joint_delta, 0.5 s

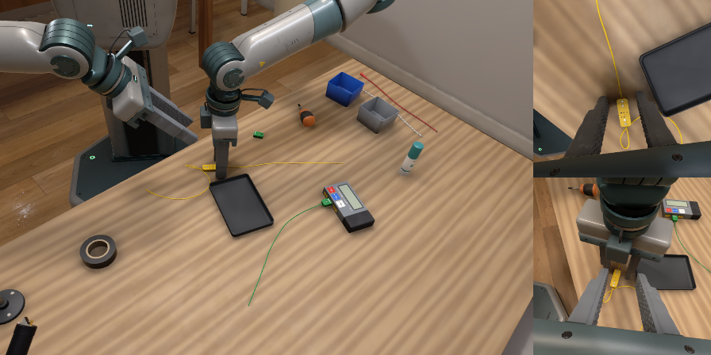R joints 97 22 -91 108 -74 47 -13, 518 143 139, -7 68 -73, 100 10 0, 41. L joints 112 43 -120 123 97 -69 -19, 505 214 15, 0 0 -100, 100 -5 0, 41. Torso joints 543. Camera 1138 111 686, -64 22 -74, 20 97 12

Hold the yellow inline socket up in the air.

L499498499502493501506460
